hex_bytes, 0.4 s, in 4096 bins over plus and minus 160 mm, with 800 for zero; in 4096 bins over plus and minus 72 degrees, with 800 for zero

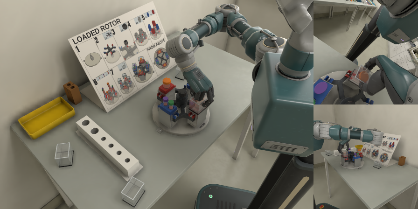R 158 660 684, 1 100 0, 72 -1 -69, 39, tips 14 18 124, 23 72 125, 5 72 125, -10 43 56, -22 42 51. Base. Camera 1583, -1 71 71, 100 1 0

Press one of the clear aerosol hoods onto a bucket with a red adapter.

80280481F8008008008EE7C85E68BA81290C8467F9915861800800800800800800800800800
